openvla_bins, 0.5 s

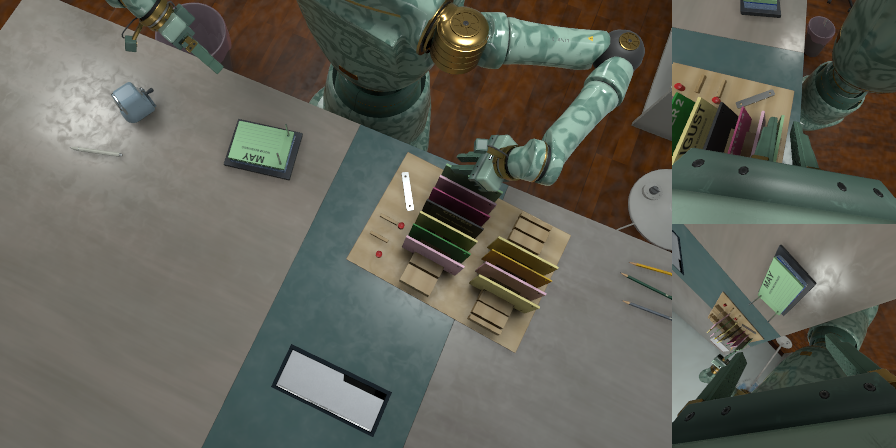R -274 -355 1147, 59 46 66, -44 -50 74, 110. L 274 -133 1173, -52 -9 85, 50 -84 22, 20. Base. Camera 1991, -2 -26 -96

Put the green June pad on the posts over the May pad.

128 128 128 128 128 128 255 127 132 139 128 128 128 45 128 128 128
